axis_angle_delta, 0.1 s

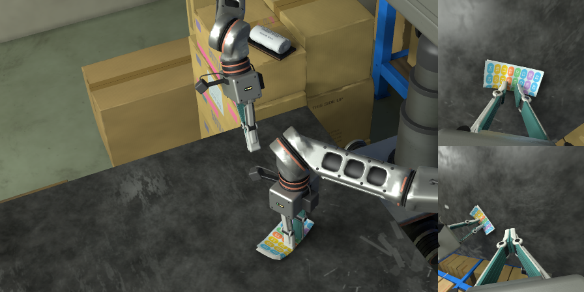R 569 54 121, -1 38 -93, 3 -93 -38, 0. L 567 267 19, 0 0 -100, -87 -49 0, 21. Camera 988 1147 1227, -21 -70 -69, -93 36 -8

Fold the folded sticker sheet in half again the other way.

right position: 0.1 0.0 0.0; rotation: -0.22 -0.98 0.02 0.1; gripper: 0.0
left position: -0.1 0.1 -0.7; rotation: 0.90 -0.33 0.29 0.1; gripper: 1.8
